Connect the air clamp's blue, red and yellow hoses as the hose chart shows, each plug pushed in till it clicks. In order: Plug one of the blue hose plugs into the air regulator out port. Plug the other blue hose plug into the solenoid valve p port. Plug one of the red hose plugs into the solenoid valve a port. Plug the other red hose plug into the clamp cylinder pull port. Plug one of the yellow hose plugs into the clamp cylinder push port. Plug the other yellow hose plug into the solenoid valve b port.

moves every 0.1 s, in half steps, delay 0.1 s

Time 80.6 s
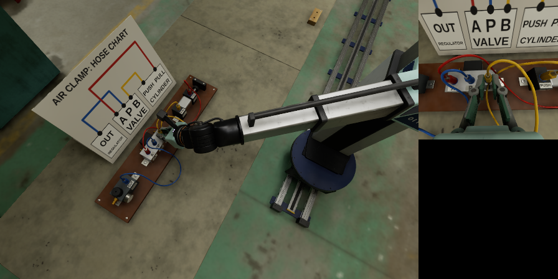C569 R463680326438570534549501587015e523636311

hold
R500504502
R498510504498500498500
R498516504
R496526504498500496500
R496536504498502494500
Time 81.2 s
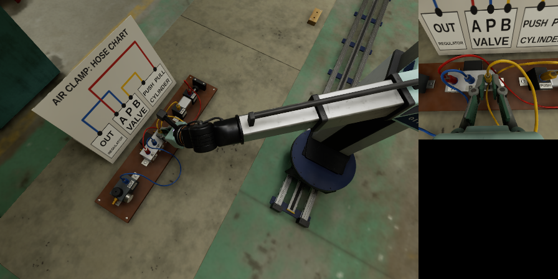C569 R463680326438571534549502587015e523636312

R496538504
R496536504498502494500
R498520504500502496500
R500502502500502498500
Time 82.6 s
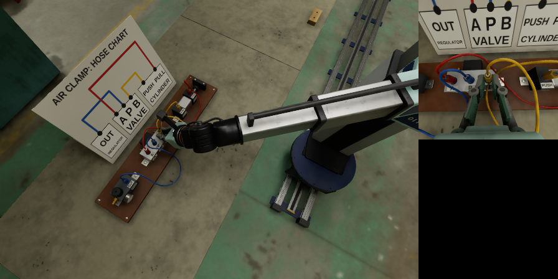C569 R463681326438571534549502587015e523636312

hold
R500500500500500500500
hold
hold
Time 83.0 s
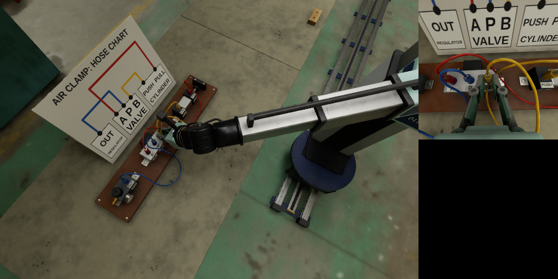C569 R463681326438570535550501587015e523637311

hold
hold
hold
hold
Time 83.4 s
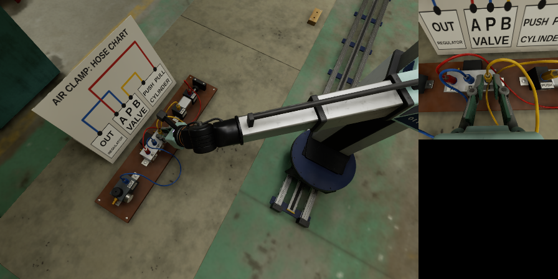C569 R463681326438570534549501587025e523637311

hold
R500500500
R500496500
R500492500
R500492500
R500494500
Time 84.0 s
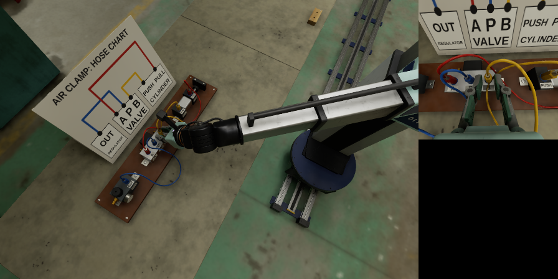C569 R463680326438571534549501587025e523636311

hold
hold
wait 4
R500500500500500500475
hold
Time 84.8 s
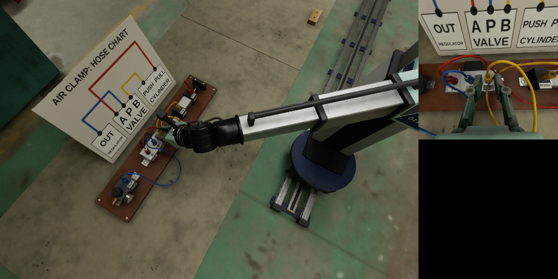C569 R463679326438571534549501587025e523635311

hold
hold
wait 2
R500494500
R500486500
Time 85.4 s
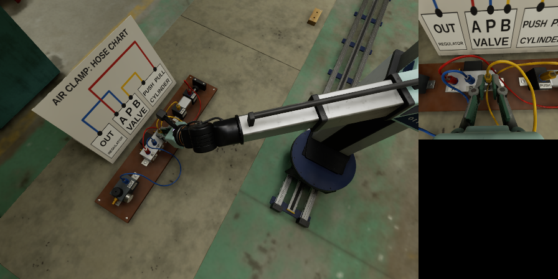C569 R463679326438571534549501587015e523635311

R500478500
R500470500
R502468498
R502468498
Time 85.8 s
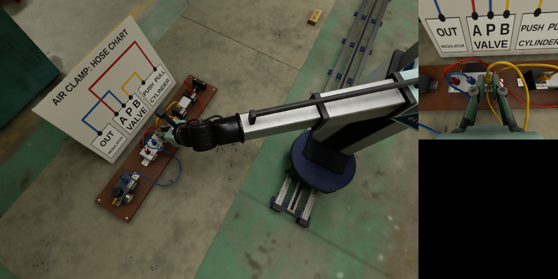C569 R463676326438571534549501587015e523633312

R500456500
R500444500
R500444500
R500454500
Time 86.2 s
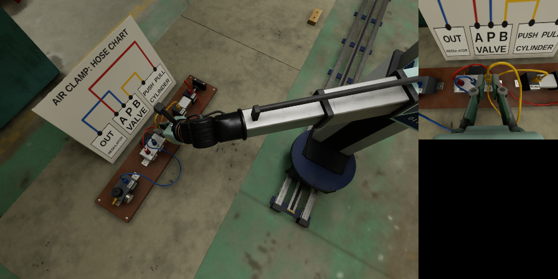C569 R463668326438571534549502587015e523627311

R500472500
hold
hold
hold
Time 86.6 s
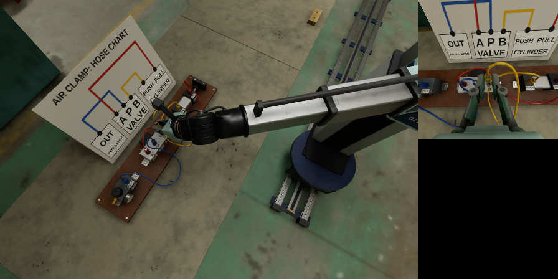C569 R463664326438571534549501587015e523622311

hold
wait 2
R508512490
R517526479
R526542465
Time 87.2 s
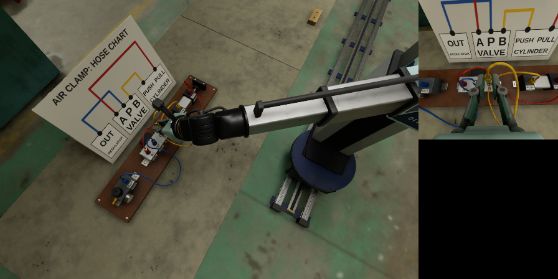C569 R464665326438571534549501587015e523622311

R530552461
R524558467
R515560477
R506550490
